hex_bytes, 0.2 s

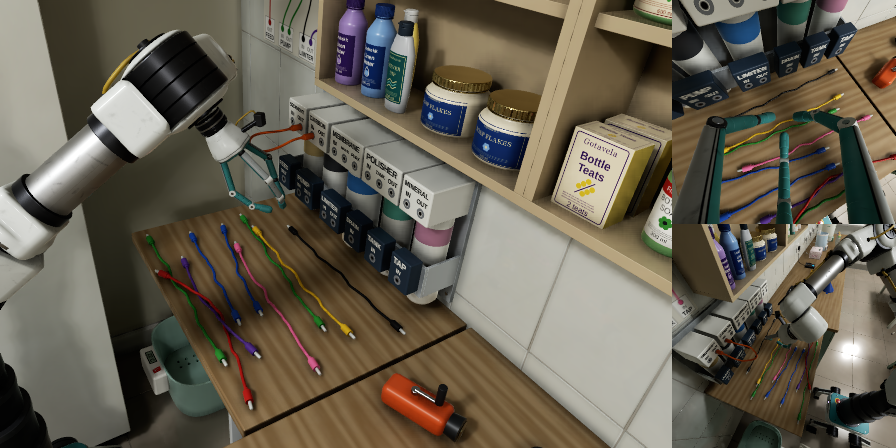R -84 584 977, 59 81 4, -29 26 -92, 31, tips 0 -22 199, 19 11 199, -18 11 200. Base. Camera 780, 4 54 84, 100 -8 0

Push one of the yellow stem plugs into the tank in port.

8E28D09636D1858928D2C800800800800800800800800800800800800
